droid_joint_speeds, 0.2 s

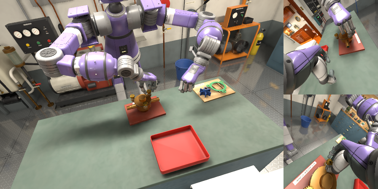R joints 110 29 -99 108 -78 48 145, 384 50 115, 0 -1 -100, -27 96 0, 25, tips 15 27 124, 24 67 125, 6 67 125, -10 40 66. L joints 83 67 -64 106 98 -57 -36, 472 224 123, 0 0 -100, -42 91 0, 16, tips 17 -25 106, 17 -68 107, 6 -44 75, -10 -40 66. Torso joints 433. Base. Camera 952 -94 607, -74 14 -66, 28 95 -12

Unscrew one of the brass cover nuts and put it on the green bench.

[-0.01, 0.00, 0.01, -0.01, 0.02, 0.01, -0.04, 0.81, 0.000, 0.000, 0.000, 0.000, -0.009, 0.000, 0.000, -0.014, 0.000, 0.000, 0.000, 0.000, 0.00, 0.00, 0.00, 0.00, 0.00, 0.00, 0.00, 0.84, 0.000, 0.000, 0.000, 0.000, 0.000, 0.000, 0.000, 0.000, 0.000, 0.000, 0.000, 0.000, 0.000, 0.000, 0.000, 0.00]
